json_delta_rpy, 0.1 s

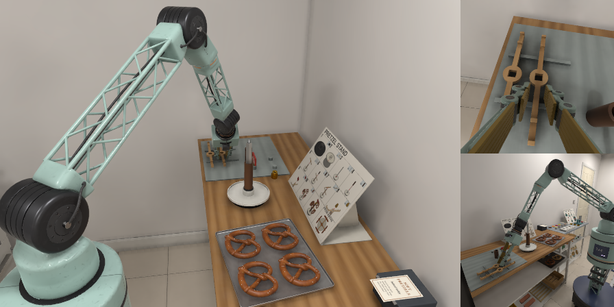R 886 -496 42, 60 0 -80, 0 -100 0, 32. Base. Camera -647 -336 862, 88 -11 -47, -14 -99 -2

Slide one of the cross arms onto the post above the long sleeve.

{"arm": {"position": {"x": -0.4, "y": -0.2, "z": 0.3}, "rotation": {"roll": -0.1, "pitch": -0.1, "yaw": 0.1}, "grip": 0.00}}
